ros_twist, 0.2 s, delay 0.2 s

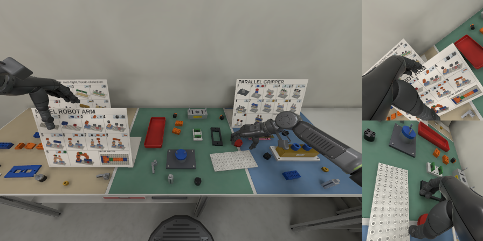R 441 -305 929, 0 0 -100, 37 93 0, 68, tips 15 5 124, 23 89 126, 6 88 126, -10 40 66, -21 39 60. L 370 360 1210, 0 0 -100, -100 0 0, 96, tips 15 12 123, 21 -106 124, 4 -106 125, -13 -107 122, -28 -104 102. Base. Head 0 45. Camera 72 1 1470, 71 0 -71, 0 -100 0

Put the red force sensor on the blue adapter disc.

right_twist: {linear: {x: 0.139, y: -0.033, z: -0.052}, angular: {x: 0.00, y: 0.00, z: 0.00}}
right_gripper: {position: 0.068}
right_thumb: {thumb_x: 0.000, thumb_y: 0.000, thumb_z: 0.000}
right_index: {index_x: 0.000, index_y: 0.000, index_z: 0.000}
right_middle: {middle_x: 0.000, middle_y: 0.000, middle_z: 0.000}
right_ring: {ring_x: 0.000, ring_y: 0.000, ring_z: 0.000}
right_little: {little_x: 0.000, little_y: 0.000, little_z: 0.000}
left_twist: {linear: {x: 0.002, y: 0.000, z: -0.001}, angular: {x: 0.00, y: 0.00, z: 0.00}}
left_gripper: {position: 0.096}
left_thumb: {thumb_x: 0.000, thumb_y: 0.000, thumb_z: 0.000}
left_index: {index_x: 0.000, index_y: 0.000, index_z: 0.000}
left_middle: {middle_x: 0.000, middle_y: 0.000, middle_z: 0.000}
left_ring: {ring_x: 0.000, ring_y: 0.000, ring_z: 0.000}
left_little: {little_x: 0.000, little_y: 0.000, little_z: 0.000}
cmd_vel: {linear: {x: 0.000, y: 0.000}, angular: {z: 0.00}}
head: {pan: 0.00, tilt: 0.00}
